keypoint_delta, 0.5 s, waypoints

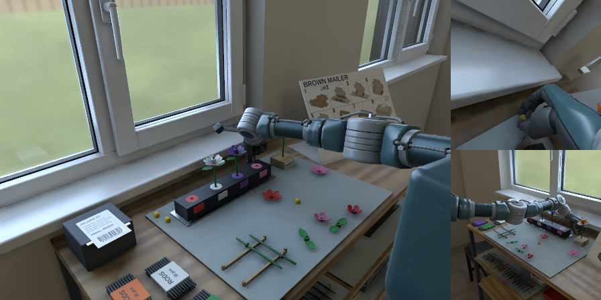R 73 504 981, 2 99 10, 16 -10 98, 7, tips 15 35 125, 24 56 126, 6 57 125, -10 40 64, -21 39 57. Base. Camera 1329, -1 42 91, 100 3 0

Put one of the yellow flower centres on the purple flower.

R500490500500500506498501493t500507498i499497499m500497499r500501498l500501498 B500500500
